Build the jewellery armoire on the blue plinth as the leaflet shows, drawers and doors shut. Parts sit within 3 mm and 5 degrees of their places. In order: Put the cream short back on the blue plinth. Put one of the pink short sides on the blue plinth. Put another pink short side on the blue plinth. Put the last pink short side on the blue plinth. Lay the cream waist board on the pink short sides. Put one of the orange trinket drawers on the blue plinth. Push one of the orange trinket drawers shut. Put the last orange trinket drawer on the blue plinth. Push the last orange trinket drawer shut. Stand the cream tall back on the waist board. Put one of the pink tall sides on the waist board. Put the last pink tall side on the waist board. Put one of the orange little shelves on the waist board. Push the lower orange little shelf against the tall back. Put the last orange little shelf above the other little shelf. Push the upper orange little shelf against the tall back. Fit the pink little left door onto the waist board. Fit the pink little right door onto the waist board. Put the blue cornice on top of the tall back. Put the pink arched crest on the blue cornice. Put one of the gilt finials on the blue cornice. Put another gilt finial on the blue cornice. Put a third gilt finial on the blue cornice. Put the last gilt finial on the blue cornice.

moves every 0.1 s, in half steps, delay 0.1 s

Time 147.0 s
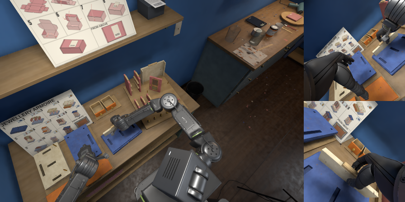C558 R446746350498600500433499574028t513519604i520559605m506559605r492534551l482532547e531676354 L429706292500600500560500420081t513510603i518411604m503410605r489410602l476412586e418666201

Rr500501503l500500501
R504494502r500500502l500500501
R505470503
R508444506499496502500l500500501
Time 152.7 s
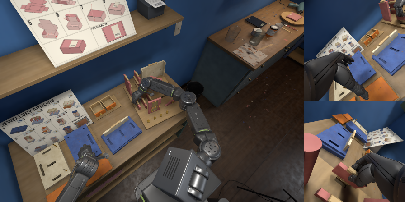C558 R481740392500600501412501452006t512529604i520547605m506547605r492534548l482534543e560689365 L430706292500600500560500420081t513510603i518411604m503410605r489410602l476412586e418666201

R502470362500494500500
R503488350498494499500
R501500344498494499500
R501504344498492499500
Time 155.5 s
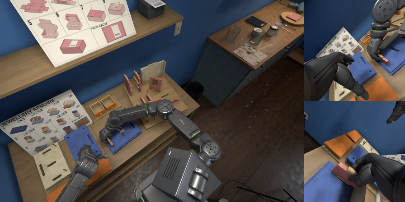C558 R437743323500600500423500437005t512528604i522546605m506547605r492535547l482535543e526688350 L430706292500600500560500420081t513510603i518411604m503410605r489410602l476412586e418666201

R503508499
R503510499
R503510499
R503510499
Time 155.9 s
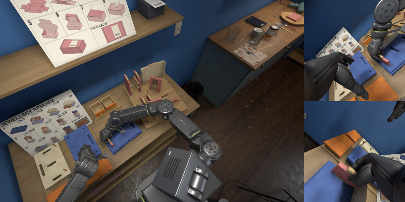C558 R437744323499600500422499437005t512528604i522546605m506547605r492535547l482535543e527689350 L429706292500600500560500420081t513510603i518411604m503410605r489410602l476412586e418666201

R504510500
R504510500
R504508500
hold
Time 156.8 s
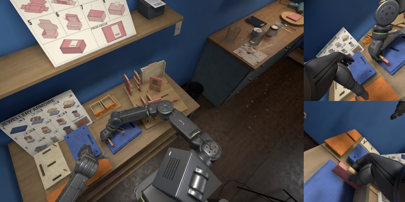C558 R437746323498600500422499437006t512528604i521547605m503547605r492536547l482535543e527690350 L430706292500600500560500420081t513510603i518411604m503410605r489410602l476412586e418666201

R503504499t500499500i501502500m501502500
Rt500499500i500502500m500502500
Rt500496499i500507499m500506499r500500501l500500501
Rt500490500i500512500m500511500l500499503
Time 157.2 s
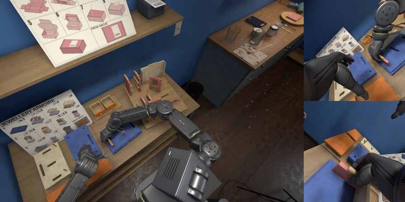C558 R437747323499600500422499437011t512525604i522549605m505550606r492535547l482535543e527690350 L429706292500600500560500420081t513510603i518411604m503410605r489410602l476412586e418666201

Rt500492500i499511500m500511500r500499505
Ri498507500r500499503l501498503
Rl501499503
Rr499501503l501499502
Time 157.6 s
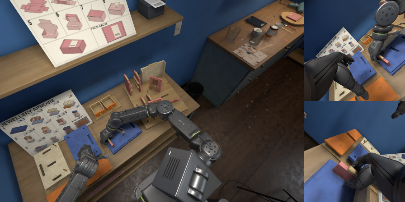C558 R437747323499600500422499437031t512517604i521561605m505561605r492534551l482533546e527690350 L429706292500600500560500420081t513510603i518411604m503410605r489410602l476412586e418666201

R504492500
R505468503l500500502
R510444511r500500502
R532434541500502500500
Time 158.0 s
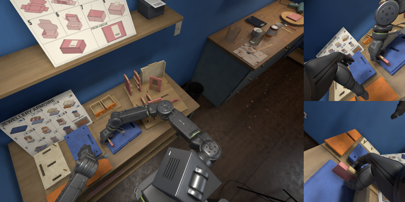C558 R437746323499600500422499437032t512516604i520562605m505562605r491535554l482533549e527690350 L429706292500600500560500420081t513510603i518411604m503410605r489410602l476412586e418666201

R554440573500506500500e558466542
R575450601500508500500r500499501e578470551
R583456616500508500500
R588462620500508500500
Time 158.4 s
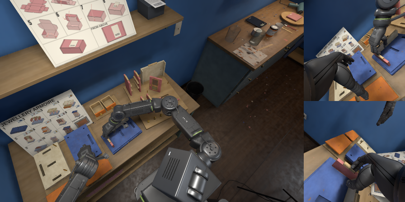C558 R443736332498600500421499439032t512516604i520562605m505562605r492534555l482533550e534685356 L429706292500600500560500420081t513510603i518411604m503410605r489410602l476412586e418666201

R589466622499508497500
R589472622499508497500e581494531
R591480623501508498500e579496525
R590490625501508498500e575498519
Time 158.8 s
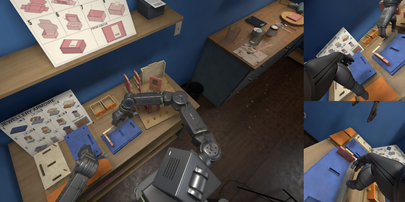C558 R456731351499600500418499442032t512516604i520562605m505562605r492534556l482533550e549683362 L430706292500600500560500420081t513510603i518411604m503410605r489410602l476412586e418667201

R591500623501508498500e563504516
R590510625501508498500e557510511
R590518625501508498500e552514506
R589526622501508498500e540516505
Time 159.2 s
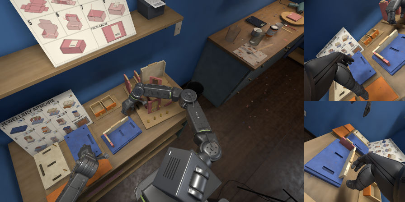C558 R470730371499600500416499446032t512516604i520562605m505562605r492534556l482533550e560683365 L430706292500600500560500420081t513510603i518411604m503410605r489410602l476412586e418666201

R590532621501508498500
R587534617501508498500
R580534612501508498500
R566538590
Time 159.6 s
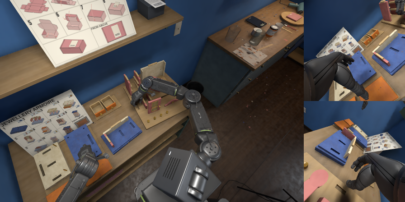C558 R484735390500600500414500450032t512516604i520562605m505562605r492534556l482533550e566686366 L430706292500600500560500420081t513510603i518411604m503410605r489410602l476412586e418667201

R548542564503506499500
R528532535
R515518516
R506506505
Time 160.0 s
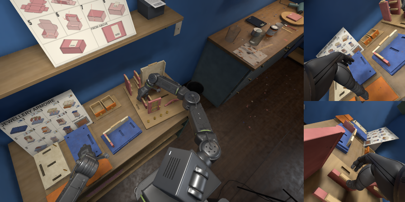C558 R492741402500600500412500452033t512516604i520562605m505562605r492534556l482533550e566690366 L430706292500600500560500420081t513510603i518411604m503410605r489410602l476412586e418667201

R503500499500500500500
R501500498
hold
hold
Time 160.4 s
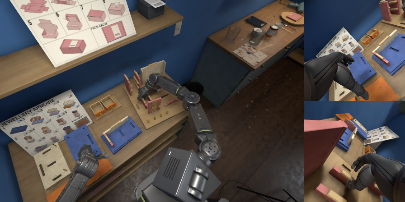C558 R493742403500600500412500453033t512516604i520562605m505562605r492534556l482533550e565690365 L430706292500600500560500420081t513510603i518411604m503410605r489410602l476412586e418667201

hold
R502518496t501502500i500498500m500497500
R502536496t501505500i500496500m500495500
R502550496i500496500m500495500
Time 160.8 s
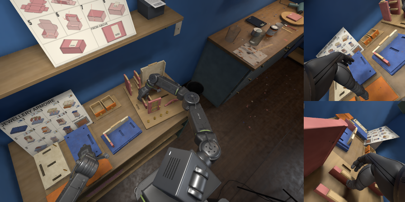C558 R493743403500600500412500453030t512517604i520561605m505560605r492534556l482533550e565690365 L430706292500600500560500420081t513510603i518411604m503410605r489410602l476412586e418667201

R503548499t500504500i500496500m500495500e483518494
R503534499t500503500i500496500m500495500
Rt500503500i500496500m500495500
Rt500504500i500496500m500495500
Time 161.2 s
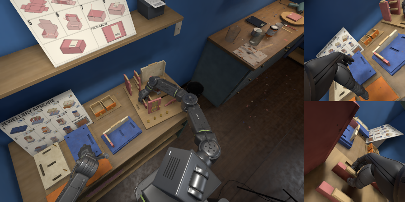C558 R493750403500600500412500453020t513522604i520555605m505554605r492534556l482533550e563693365 L430706292500600500560500420081t513510603i518411604m503410605r489410602l476412586e418666201

Ri500496500m500495500
Rt500504500i500496500m500495500
Rt500504500i500496500m500495500
Rt499500500i500496500m500499499
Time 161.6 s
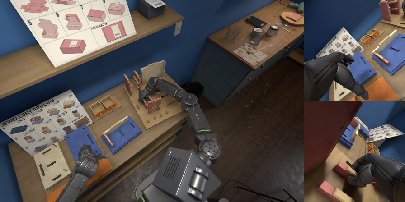C558 R493751403500600500412500453011t513526604i520550605m505549606r492534556l482533550e563694365 L430706292500600500560500420081t513510603i518411604m503410605r489410602l476412586e418666201

Rt500499500i500495500m500500499
Ri500495500
Rt500508498i499498499m500497499
Rt502523492i497492496m499490496r500500498l500500498
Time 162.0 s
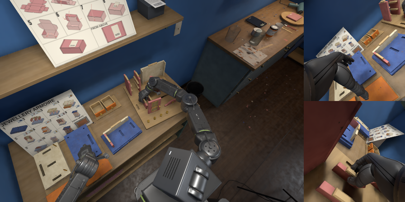C558 R493751403500600500412500453010t513524605i521546606m505548605r492534556l482533550e563694365 L430706292500600500560500420081t513510603i518411604m503410605r489410602l476412586e418666201

R501500498500498500500t504534484i496486493m499485492
Rt505535481i496482491m499483490r500500497l501500498
Rm500482489l501501498
R503498499r500500498
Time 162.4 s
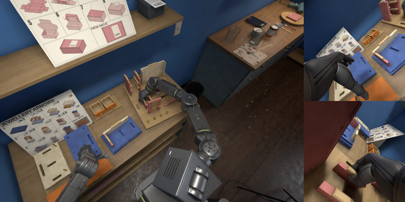C558 R493751403500600500412500452006t512529604i520547605m504547605r492534553l482533548e563694365 L430706292500600500560500420081t513510603i518411604m503410605r489410602l476412586e418666201

Rr500500498l500500498
R503494497r500500498l500500498
R503476497
R503450497m500482489r500500498l500500498
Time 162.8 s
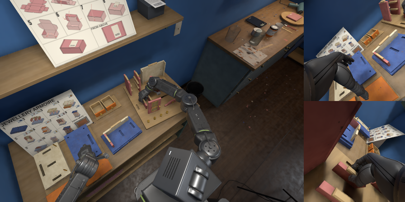C558 R493751403500600500412500452006t513529604i521547605m504547605r492533551l482533545e563694365 L430706292500600500560500420081t513510603i518411604m503410605r489410602l476412586e418666201

R503416499
R503388499
R501366498t504533482r500501498l500501499
R502356496e504426506
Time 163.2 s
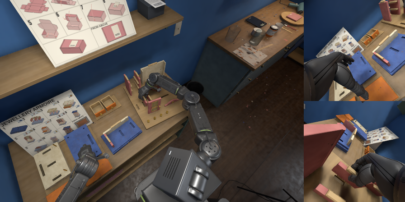C558 R493738403500600500412500452006t513529604i521547605m505547605r492533549l482533544e565689366 L430706292500600500560500420081t513510603i518411604m503410605r489410602l476412586e418666201

R502348496e498410499
R503346493e492404498
R504352478e503408495
R505366456500498500500e519414491
